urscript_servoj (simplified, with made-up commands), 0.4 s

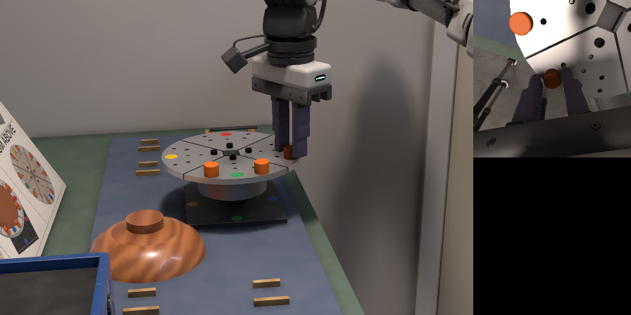R joints 66 102 -76 133 -71 92 27, 574 16 113, 0 0 -100, 66 -75 0, 25. Torso joints 570. Camera 589 959 446, 6 -94 -35, -100 -6 -3
servoj([1.1584, 1.7805, -1.3249, 2.3222, -1.2476, 1.6001, 0.4692])
rq_move(196)
set_torso([0.570])

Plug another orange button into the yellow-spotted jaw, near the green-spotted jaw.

servoj([1.2405, 1.7838, -1.2643, 2.2330, -1.2111, 1.6729, 0.3176])
rq_move(180)
